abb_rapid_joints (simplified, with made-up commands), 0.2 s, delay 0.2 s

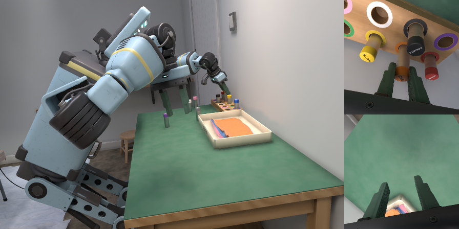R joints 143 79 -72 121 104 -115 -17, 398 -407 986, 14 -7 -99, -87 47 -16, 45. L joints 133 30 -92 71 -107 76 -128, 737 224 882, 47 7 -88, -15 99 0, 22. Torso joints 266. Base. Camera 331 -1109 1178, 7 96 -27, 99 -10 -11
T_ROB_R: MoveAbsJ [143.5,79.1,-72.0,121.1,103.5,-115.1,-17.5], v10, fine, tool0;
T_ROB_R: g_MoveTo 44.8;
T_ROB_L: MoveAbsJ [133.2,29.6,-91.7,71.1,-106.7,75.7,-127.9], v10, fine, tool0;
T_ROB_L: g_MoveTo 21.7;
Set_torso [265.5];
Set_base [0.0,0.0,0.0];

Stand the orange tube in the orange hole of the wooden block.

T_ROB_L: MoveAbsJ [132.4,29.7,-92.0,71.5,-107.3,74.9,-127.3], v30, fine, tool0;
T_ROB_L: g_MoveTo 17.7;
